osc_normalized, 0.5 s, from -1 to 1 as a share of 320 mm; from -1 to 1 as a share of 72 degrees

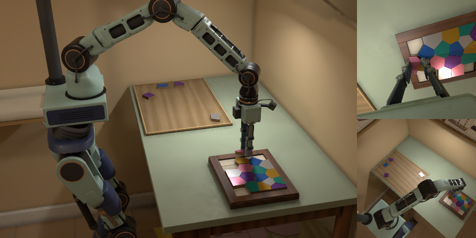R 571 -257 73, 0 0 -100, 0 -100 0, 32. Base. Camera 89 -1541 907, 16 87 -47, 98 -20 -3

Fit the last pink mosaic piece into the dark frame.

[-0.001, -0.001, -0.033, 0.000, 0.000, 0.000, 0.62, 0.000, 0.000, 0.000]
